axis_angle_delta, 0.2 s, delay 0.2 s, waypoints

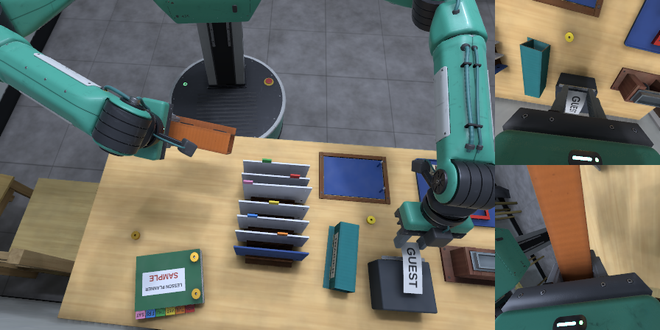R 563 -67 181, -48 12 -87, 84 -23 -50, 43. L 810 435 116, 25 -3 -97, 9 100 0, 36. Base. Camera 919 107 768, -41 -1 -91, 2 100 -2

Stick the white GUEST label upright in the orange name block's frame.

right position: 0.1 0.1 0.0; gripper: 3.6
left position: -5.1 -5.1 5.5; rotation: 0.67 -0.39 -0.63 15.0; gripper: 3.4
base: 0.0 0.1 -0.1
